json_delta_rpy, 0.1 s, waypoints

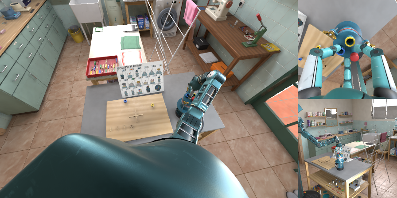R 624 46 298, 0 0 -100, -59 -81 0, 42, tips 0 -29 152, 25 14 152, -26 15 152. Base. Head 34 57. Camera 89 42 934, 45 30 -84, 56 -83 0

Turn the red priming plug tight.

{"arm": {"position": {"x": -19.1, "y": 5.1, "z": -0.1}, "rotation": {"roll": 0.2, "pitch": -0.1, "yaw": 0.0}, "grip": 0.27, "thumb": {"thumb_x": 0.0, "thumb_y": -0.1, "thumb_z": 0.0}, "index": {"index_x": -0.1, "index_y": -0.2, "index_z": -0.7}, "middle": {"middle_x": 2.0, "middle_y": -1.0, "middle_z": -1.0}}, "base": {"forward": -0.1, "left": 0.0, "turn_left": -0.1}, "head": {"pan": -0.2, "tilt": 0.0}}
